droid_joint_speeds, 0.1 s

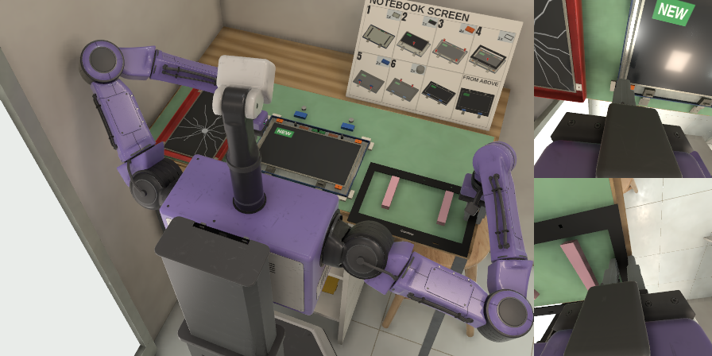R joints 146 106 46 122 -45 -135 71, 366 -443 25, 0 0 -100, 0 -100 0, 18. L joints 153 39 41 132 -32 -75 84, 360 152 64, 0 0 -100, 0 -100 0, 0. Torso joints 638. Base. Camera -562 -357 1228, 56 28 -78, 39 -92 -6

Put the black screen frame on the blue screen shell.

[-0.01, -0.34, 0.05, 0.09, 0.22, 0.13, 0.27, 1.00, 0.00, 0.00, 0.00, 0.00, 0.00, 0.00, 0.00, 1.00, 0.000, 0.000, 0.000, 0.00]
